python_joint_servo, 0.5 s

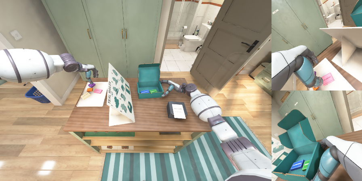R joints 32 35 -24 73 101 -49 0, 741 -228 887, -7 86 -50, 100 8 -1, 119, tips 21 -21 146, 30 143 146, 6 141 148. L joints 105 61 -118 99 63 -37 44, 732 350 1019, 2 0 -100, -98 18 -2, 58, tips 21 -19 154, 30 -97 154, 6 -97 155. Torso joints 567. Base. Head 0 47. Camera 110 0 1546, 68 0 -73, 0 -100 0
right.servo_j([0.562, 0.617, -0.411, 1.268, 1.763, -0.850, -0.009])
right.gripper.move(0.119)
right.move_thumb(0.021, -0.021, 0.146)
right.move_index(0.030, 0.143, 0.146)
right.move_middle(0.006, 0.141, 0.148)
left.servo_j([1.837, 1.059, -2.058, 1.728, 1.097, -0.644, 0.777])
left.gripper.move(0.058)
left.move_thumb(0.021, -0.019, 0.154)
left.move_index(0.030, -0.097, 0.154)
left.move_middle(0.006, -0.097, 0.155)
torso.move(0.567)
base.move(0.000, 0.000, 0.000)
head.move(0.001, 0.821)

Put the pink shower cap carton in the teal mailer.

right.servo_j([0.560, 0.617, -0.411, 1.267, 1.764, -0.850, -0.009])
right.move_thumb(0.021, -0.013, 0.149)
right.move_index(0.030, 0.138, 0.148)
right.move_middle(0.005, 0.137, 0.149)
left.servo_j([1.679, 1.006, -2.051, 1.626, 0.955, -0.525, 0.870])
